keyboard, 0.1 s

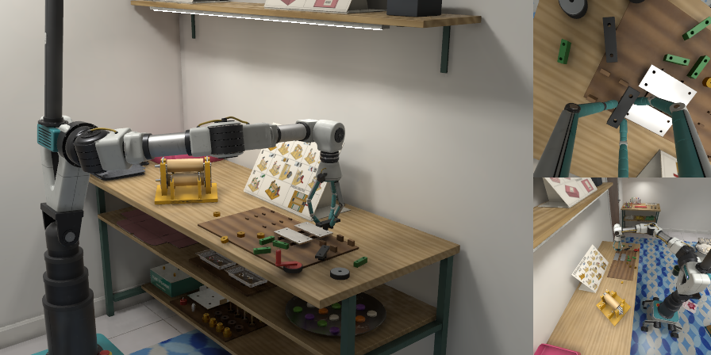R 191 783 2056, 0 100 0, -61 0 80, 38, tips 0 -15 200, 25 18 200, -25 17 200. Base. Camera 1663, 0 29 96, 100 1 0

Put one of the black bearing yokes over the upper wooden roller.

> a17 r6 w20 q2 x15
